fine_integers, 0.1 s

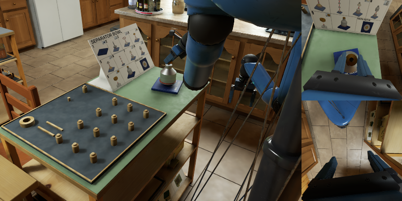R 360 -302 879, -2 1 -100, 75 66 -1, 94. L 664 -34 1046, 59 26 -77, 41 -91 0, 35. Base. Camera -429 647 1579, 75 -40 -53, -46 -89 2
36019,-30200,87902,-12813,-28451,20,9400,66367,-3391,104589,-27666,-5874,-10067,3484,0,0,0

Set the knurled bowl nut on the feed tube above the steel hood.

36041,-30210,87895,-12811,-28447,23,9400,66347,-3455,104366,-27758,-5902,-9962,4584,-3,-12,0
